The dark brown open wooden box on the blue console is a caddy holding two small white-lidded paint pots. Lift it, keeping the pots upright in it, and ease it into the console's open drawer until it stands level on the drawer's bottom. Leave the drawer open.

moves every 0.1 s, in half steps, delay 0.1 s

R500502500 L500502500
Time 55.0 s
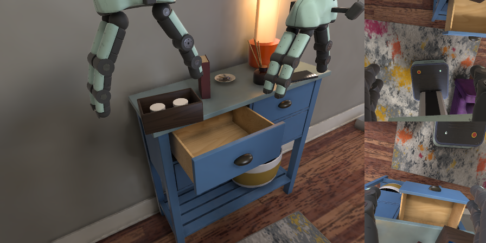C533 R564558376500600500417500444152t500408677i515590678m485590678e620445323 L484540339500600500583500556153t500592677i515409678m485409678e482445254

R495504502t500504500i500497500m500497500
R484506506500502500500t500507500i500493500m500493500
R470510514500504500500t500510500i500490500m500490500
R457514521500506500500t500508500
R442516530502508501500t500505502i500497501m500497501
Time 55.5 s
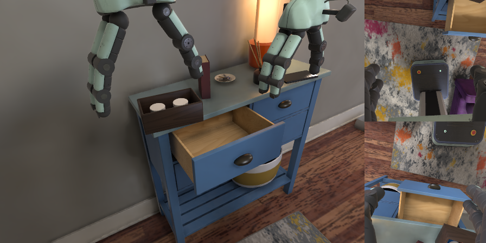C533 R560560378500600500416500446141t500417677i515581679m485581679e618447325 L484540339500600500583500556153t500592677i515409678m485409678e482445254

R431518536502510501500t500497500i500500499m500500499
R418520541502512501500t500499499i500497499m500497499
R406522547502512501500t500502498i500497499m500497499
R398520550502514501500t500503500i500499500m500499500
R396520552502514501500t500512502i500491502m500491502
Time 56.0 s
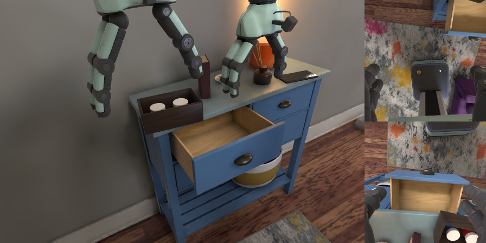C533 R541564387500600500411500454136t500419677i515577678m485577678e605455339 L484540339500600500583500556153t500592677i515409678m485409678e482445254

R396518552502512501500t500501500i500500501m500500501
R398518552502512501500t500499499i500501500m500501500
R398518552502512501500i500504499m500504499
R397520550504512502500
R402520548504510502500
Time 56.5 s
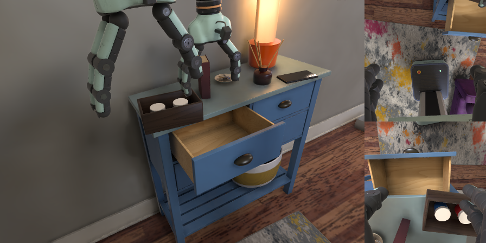C533 R511568402501600501406501466132t500422677i515576679m485576679e582469352 L484540339500600500583500556153t500592677i515409678m485409678e482445254

R410520544
R418522541501504503500
R427524539
R437524536504502502500
R445522527
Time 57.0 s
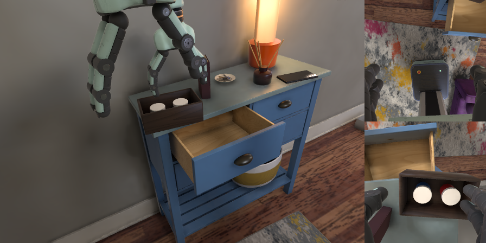C533 R489574412500600501404500471133t500422677i515577678m485577678e559489356 L484540339500600500583500556153t500592677i515409678m485409678e482445254

R457522521502502501500
R470518515
R480514511
hold
R497504501
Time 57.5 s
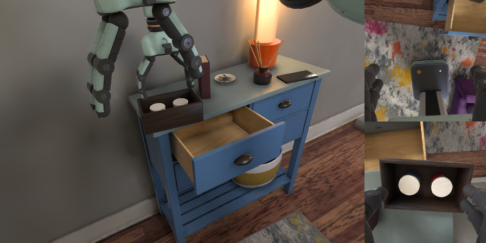C533 R480578417500600502404500472133t500422677i515577678m485577678e545505355 L484540339500600500583500556153t500592677i515409678m485409678e482445254

hold
hold
R500502500
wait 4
R501504498
hold
hold
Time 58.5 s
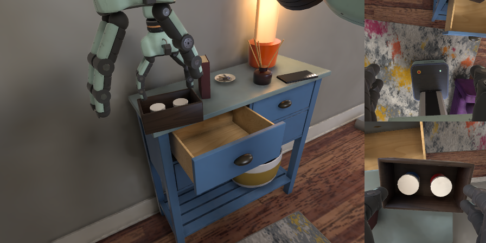C533 R480578417500600502404500472133t500422677i515577678m485577678e545506354 L484540339500600500583500556153t500592677i515409678m485409678e482445254

hold
R502510501
R502520501
R502530501
R499534502
R500538500
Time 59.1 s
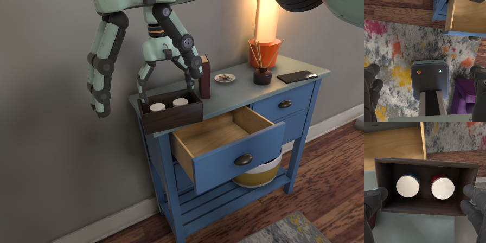C533 R481581417500600502404500472133t500422677i515577678m485577678e545507355 L484540339500600500583500556153t500592677i515409678m485409678e482445254

R500538500
R502532501
R500526500
R500520500
R500516500
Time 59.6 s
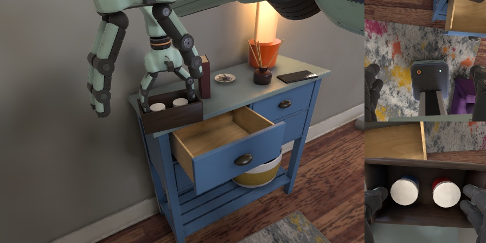C533 R481590417500600502404500472133t500422677i515577678m485577678e546510356 L484540339500600500583500556153t500592677i515409678m485409678e482445254

hold
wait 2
Rm500501500
Rt500496500i500504500m500504500
Rt500493500i500508500m500508500
Rt500496501m500507500
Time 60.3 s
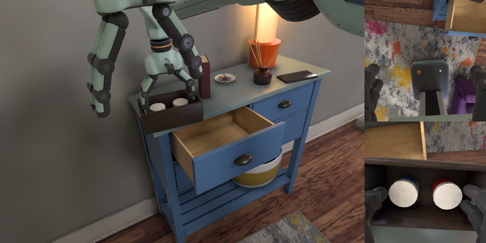C533 R481592417500600502404500472135t500421677i515578678m485578678e546511356 L484540339500600500583500556153t500592677i515409678m485409678e482445254

R501502498t500493500i500506500
Rt500490498i500505499m500505499
Rt500489497i500505498m500505498
Rt500488496i500506498m500507498
Rt500487495i500507497
Rt500486495i500509497m500509497
Rt500485495
Rt500484494i500510496m500510496
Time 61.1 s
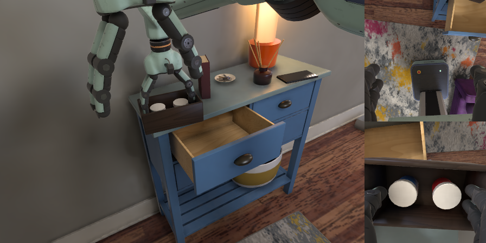C533 R481591417500600502404501472140t500419679i515581679m485582680e546510356 L484540339500600500583500556153t500592677i515409678m485409678e482445254

Ri500511496m500511496
Ri500512495m500512495
R502500501t500484493i500513495
R502496501t500483493i500513495m500513495
R504486500t500482493i500514495m500514495
R510474498m500514494
R522464494499498502500i500515494m500515494
R537464490500494500500t500481493i500515494
R553472488500492500500i500516494m500516494e564430512
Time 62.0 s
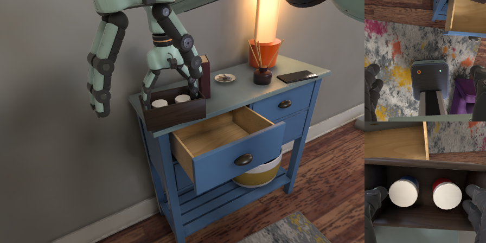C533 R483588417500600502404500471140t500420678i515582679m485582679e549505357 L484540339500600500583500556153t500592677i515409678m485409678e482445254

R565480484500492500500i500516493
R578488481500492500500i500517493m500517493
R585494477500490500500t500480492m500517493
R586500476500490500500i500518493m500518493
R584504477498492499500m500518492
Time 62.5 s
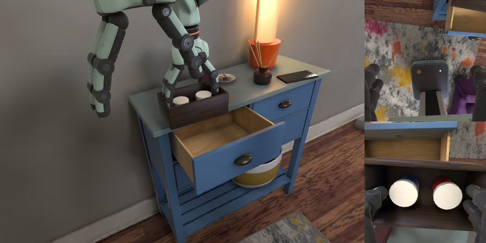C533 R503584412499600503407500462140t500421678i515583679m485583679e568487359 L484540339500600500583500556153t500592677i515409678m485409678e482445254

R574506479498492499500t500479492i500518492m500518492
R563506483498492499500i500518492m500518492
R554504486500494500500i500519492m500519492
R544504488t500478491i500519492
R533502490498498499500
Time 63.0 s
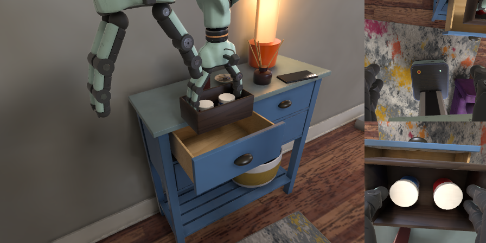C533 R520586407499600503410500457140t500421678i515583679m485583679e584478359 L484540339500600500583500556153t500592677i515409678m485409678e482445254

R522502494t500477491i500520491m500520491
R512500497
hold
Ri500520491m500520491
Rt500476491i500521491m500521491
hold
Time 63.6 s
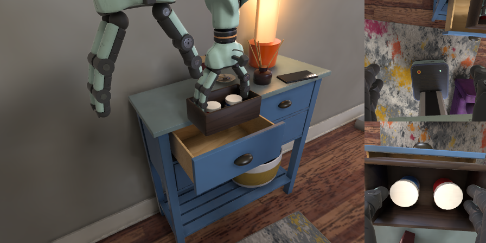C533 R524587406499600502410500456140t500422678i515584679m485584678e587476358 L484540339500600500583500556153t500592677i515409678m485409678e482445254

hold
R500504500t500475490m500521491
R500514500i500521491
R500524500503500499500m500522491
R498532499i500522490
R499540497501500498500t500474489m500522490
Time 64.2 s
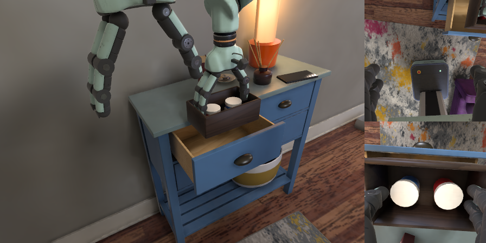C533 R524590407500600502410501456140t500422679i515584679m485584679e587477359 L484540339500600500583500556153t500592677i515409678m485409678e482445254

R501548498
R500554500t500473489
R501560498
R500562500m500523489
R501562498i500523489e497532516
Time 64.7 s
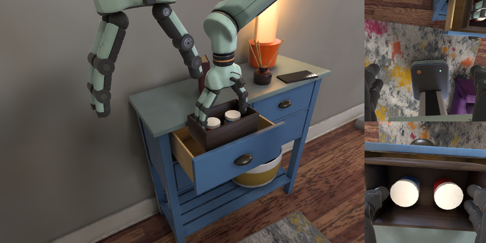C533 R524603406501600502410502456139t500422678i515584679m485584679e583484362 L484540339500600500583500556153t500592677i515409678m485409678e482445254

R500560500
R500560500
R501556498t500472489
R501552498
R500542500i500524489m500524489
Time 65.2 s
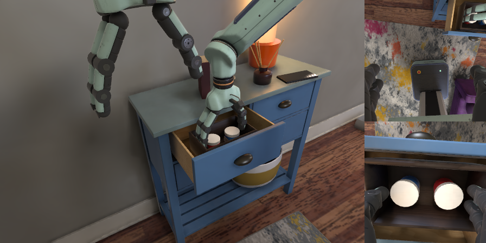C533 R524620406501600502410502456139t500423678i515584678m485584678e580495367 L484540339500600500583500556153t500592677i515409678m485409678e482445254

R500534500
R500526500
R501520498
R501514498t500472488
R500510500m500525489
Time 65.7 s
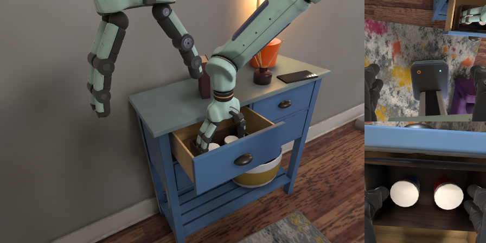C533 R524629406501600502410502456139t500422678i515584678m485584678e578501369 L484540339500600500583500556153t500592677i515409678m485409678e482445254

R500508500t500471488i500525489
R500506500m500525488
hold
hold
R500506500t500486495i500512495m500512495
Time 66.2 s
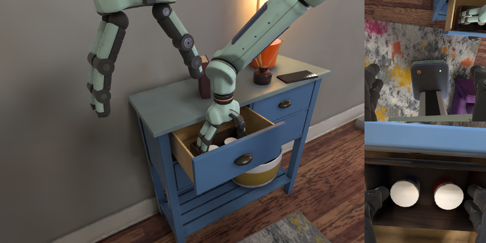C533 R524631406501600503410502456139t500423678i515585679m485585678e578502369 L484540339500600500583500556153t500592677i515409678m485409678e482445254

Rt500496498i500500499m500500499
Rt500498498i500497499m500497499
R501504498i500496500m500496500
Rt500499499i500496500m500495500
Rt500497500i500499500m500499500
Rt500499500i500499500m500499500
Ri500499500m500499500
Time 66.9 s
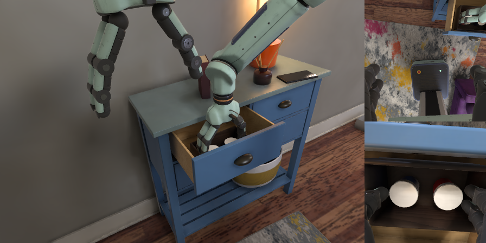C533 R524631406501600503410502456134t500423677i515580678m485579678e578502369 L484540339500600500583500556153t500592677i515409678m485409678e482445254

hold
R500496500t500501500i500499500
R500486500i500499500m500499500
R500470500
R500454500i500499500
R498436499m500499500
R498416499t500498500i500499500
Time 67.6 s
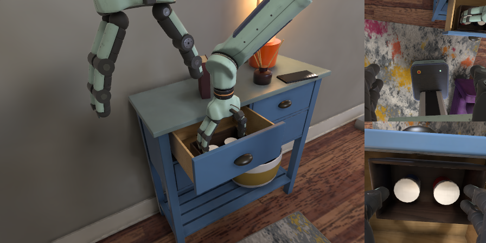C533 R524625406500600503410502456132t500424677i515578678m485577678e579498368 L484540339500600500583500555153t500592677i515409678m485409678e482445254

R496402498
R496394494
R493394491
R488394486
R484406482e512452471
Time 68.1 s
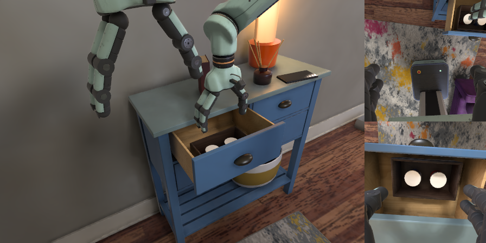C533 R524602406500600503410502456133t500422677i515577678m485577678e584482361 L484540339500600500583500556153t500592677i515409678m485409678e482445254

R479422478
R481446477
R481462479
R487480484
hold
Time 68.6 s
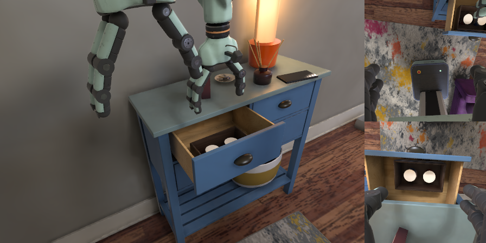C533 R519581400500600503410502456133t500422677i515577678m485577678e585472355 L484540339500600500583500556153t500592677i515409678m485409678e482445254

hold
hold
R500502500
hold
hold
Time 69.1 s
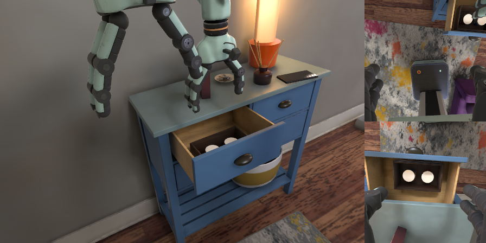C533 R518580399501600502410502456133t500422677i515577678m485577678e585472354 L484540339500600500583500556153t500592677i515409678m485409678e482445254

hold
hold
hold
hold
hold
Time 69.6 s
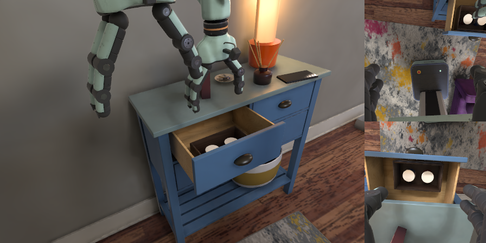C533 R518580399501600502410502456133t500422677i515577678m485577678e585472354 L484540339500600500583500556153t500592677i515409678m485409678e482445254

hold
hold
hold
hold
hold
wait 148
done
